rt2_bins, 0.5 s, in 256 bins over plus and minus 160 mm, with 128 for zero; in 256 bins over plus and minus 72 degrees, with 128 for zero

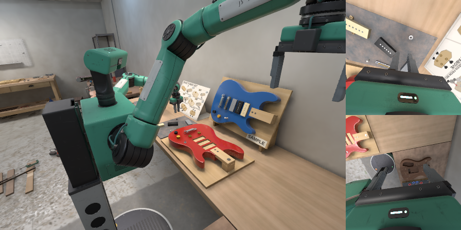R 387 -567 543, 0 0 -100, 0 -100 0, 110. L 617 392 102, 0 0 -100, 99 15 0, 23. Base. Camera -19 -737 655, 42 81 -41, 87 -49 -6

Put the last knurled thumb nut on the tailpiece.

0 128 128 128 128 128 128 0 139 155 98 128 128 158 203 128 128 128
